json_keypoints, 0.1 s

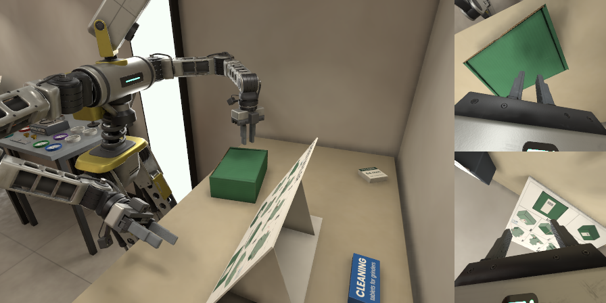R 433 -396 128, 94 -13 -30, -11 75 -65, 80. L 488 106 162, -2 -1 -100, 65 76 -2, 24. Base. Camera 725 -754 548, -31 84 -43, 94 33 -4
{"right": {"points": [319.9, -380.6, 164.9, 438.5, -433.5, 161.1, 427.8, -358.9, 95.9]}, "left": {"points": [490.1, 107.0, 282.1, 502.5, 122.6, 161.7, 473.9, 89.3, 162.5]}, "base": [0.0, 0.0, 0.000]}

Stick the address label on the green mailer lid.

{"right": {"points": [323.3, -438.1, 165.7, 443.3, -487.8, 169.3, 429.4, -427.3, 91.5]}, "left": {"points": [505.1, 104.6, 286.1, 515.5, 122.8, 165.9, 494.2, 84.3, 166.3]}}
